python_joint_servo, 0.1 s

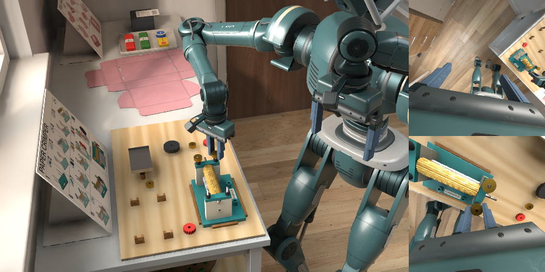R joints 67 71 -86 133 -107 83 55, 311 -258 131, -1 0 -100, 14 -99 0, 24. L joints 138 44 -107 96 -55 104 -129, 405 218 478, 0 0 -100, 0 -100 0, 110. Torso joints 414. Base. Camera 1103 657 1065, -51 -63 -58, -75 66 -4
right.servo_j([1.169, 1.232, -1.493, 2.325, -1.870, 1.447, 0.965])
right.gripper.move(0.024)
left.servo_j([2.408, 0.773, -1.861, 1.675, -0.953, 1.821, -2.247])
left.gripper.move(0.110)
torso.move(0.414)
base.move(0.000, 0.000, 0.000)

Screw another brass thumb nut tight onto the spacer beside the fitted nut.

right.servo_j([1.131, 1.231, -1.452, 2.318, -1.866, 1.449, 1.414])
right.gripper.move(0.013)
left.servo_j([2.408, 0.772, -1.861, 1.674, -0.953, 1.821, -2.247])
